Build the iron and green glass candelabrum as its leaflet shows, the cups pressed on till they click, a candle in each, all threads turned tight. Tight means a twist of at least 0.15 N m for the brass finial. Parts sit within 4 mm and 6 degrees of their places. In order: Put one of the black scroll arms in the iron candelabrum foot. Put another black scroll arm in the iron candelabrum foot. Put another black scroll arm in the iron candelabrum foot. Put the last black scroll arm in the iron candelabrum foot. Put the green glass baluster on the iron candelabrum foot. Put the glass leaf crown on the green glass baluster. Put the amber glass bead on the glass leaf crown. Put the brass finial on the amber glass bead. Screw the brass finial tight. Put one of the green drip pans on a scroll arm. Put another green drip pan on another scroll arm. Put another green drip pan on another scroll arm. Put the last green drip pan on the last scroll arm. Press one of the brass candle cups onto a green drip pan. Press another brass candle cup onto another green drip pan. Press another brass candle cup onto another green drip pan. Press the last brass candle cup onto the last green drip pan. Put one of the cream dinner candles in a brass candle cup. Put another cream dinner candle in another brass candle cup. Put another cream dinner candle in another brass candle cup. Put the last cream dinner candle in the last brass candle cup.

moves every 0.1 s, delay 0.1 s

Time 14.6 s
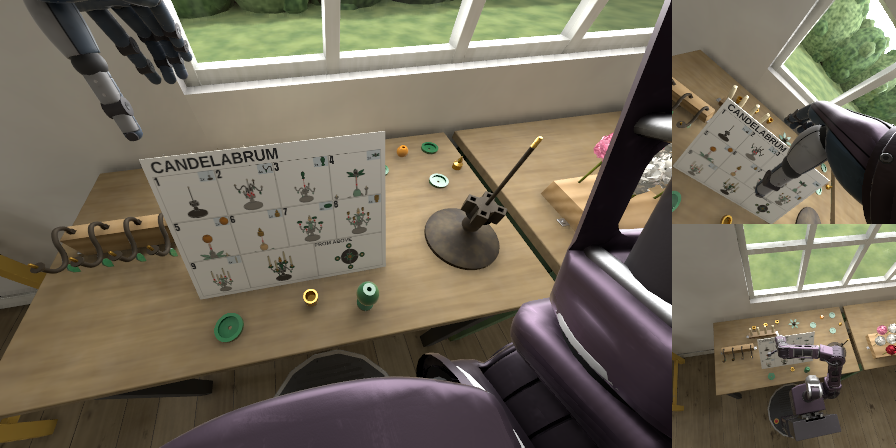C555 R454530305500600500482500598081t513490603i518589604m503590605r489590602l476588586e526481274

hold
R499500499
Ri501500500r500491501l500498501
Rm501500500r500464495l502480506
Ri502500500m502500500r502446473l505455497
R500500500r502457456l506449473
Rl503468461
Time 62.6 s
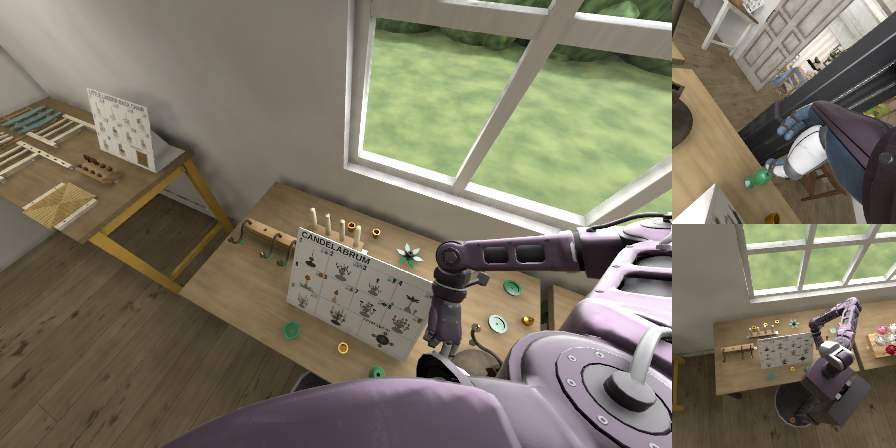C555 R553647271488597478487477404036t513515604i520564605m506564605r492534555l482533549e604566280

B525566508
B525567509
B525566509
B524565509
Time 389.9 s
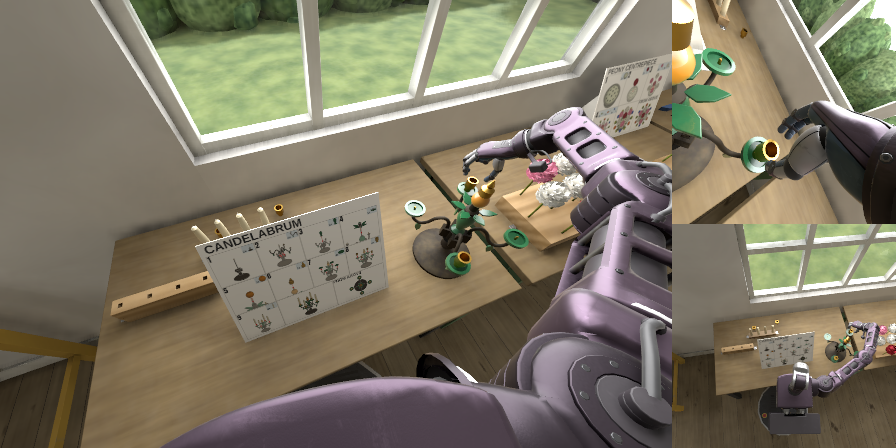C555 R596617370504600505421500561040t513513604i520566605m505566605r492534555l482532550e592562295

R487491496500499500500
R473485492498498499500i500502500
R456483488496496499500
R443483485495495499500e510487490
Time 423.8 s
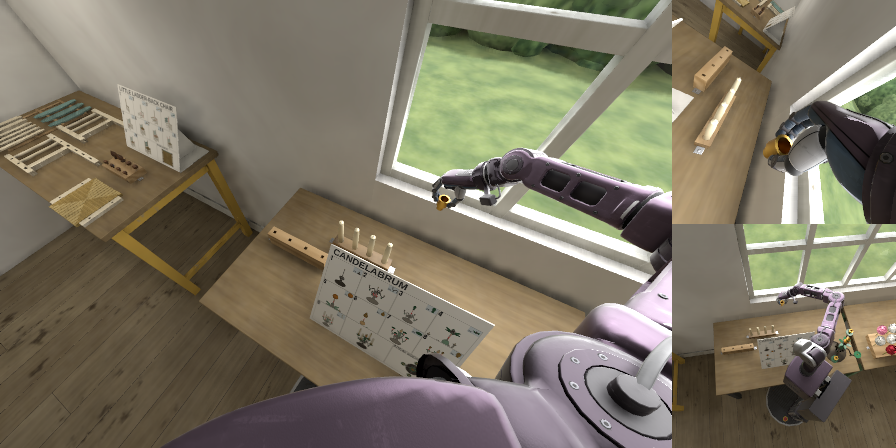C555 R571624353500600500433500574023t512521605i520556605m505556605r492536547l482535543e605559277

B501507444
B501508437
B501509432
B501510427
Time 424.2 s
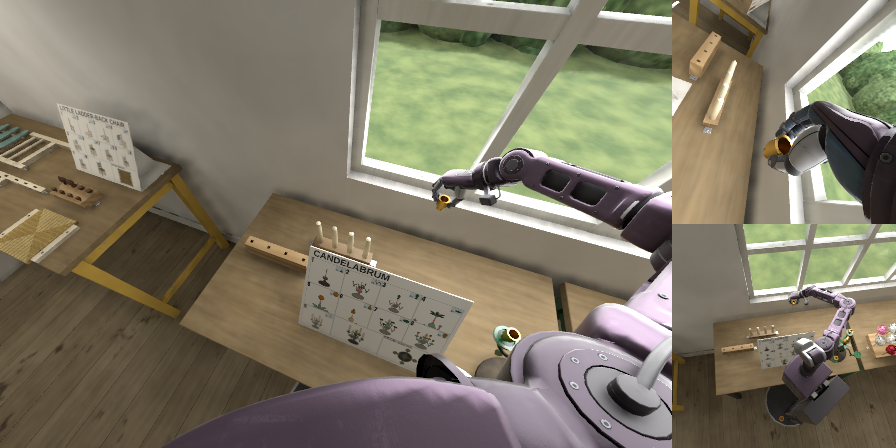C555 R571624353500600500433500574023t512521605i520556605m505556605r492536547l482535543e605559277

B501510424
B502510421
B502510418
B502511416
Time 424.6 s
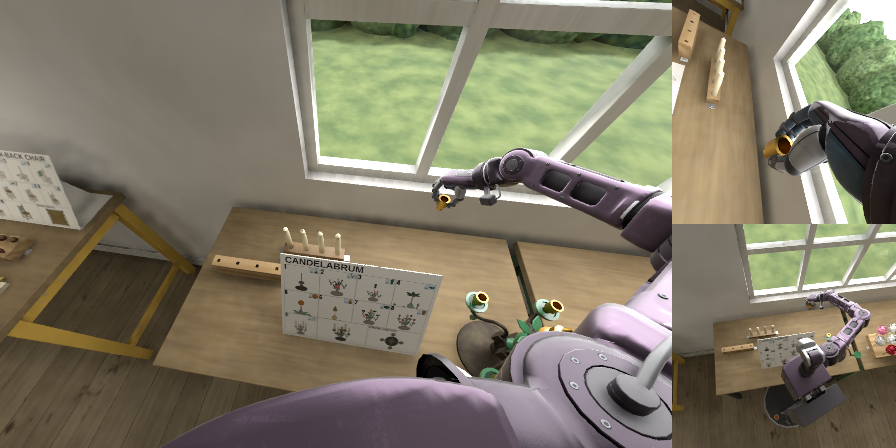C555 R571624353500600500433500574023t512521605i520556605m505556605r492536547l482535543e605559277

B501512413
Rt500512497 B501512412
B502511414
B502511416
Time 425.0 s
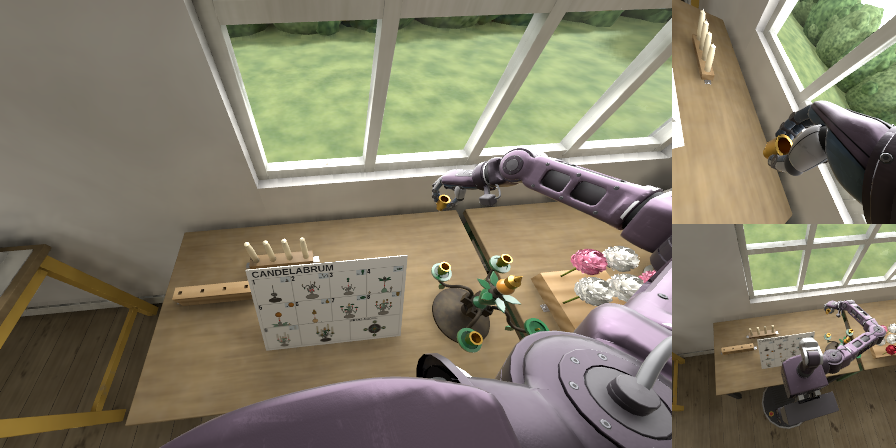C555 R571624353500600500433500574023t512521605i520556605m505556605r492536547l482535543e604559277

B502511417
B502511417
B502510422
B501509426
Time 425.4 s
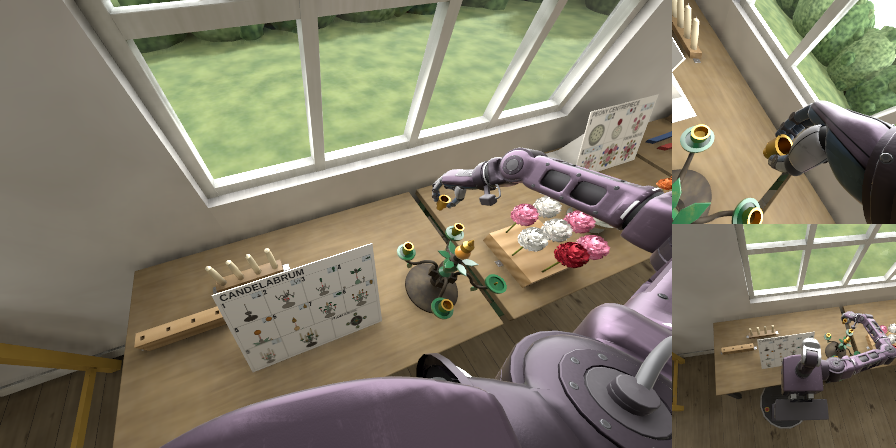C555 R571624353500600500433500574023t512521604i520556605m505556605r492536547l482535543e604559277

B501509429
B501509433
B501508440
B501507445
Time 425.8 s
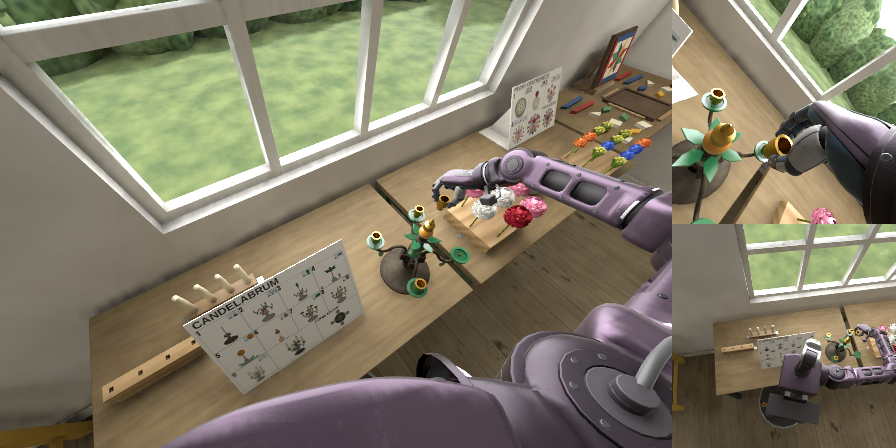C555 R571624353500600500433500574023t512521604i520556605m505556605r492536547l482535543e604559277

B501506452
B500505459
B500504466
B500504473
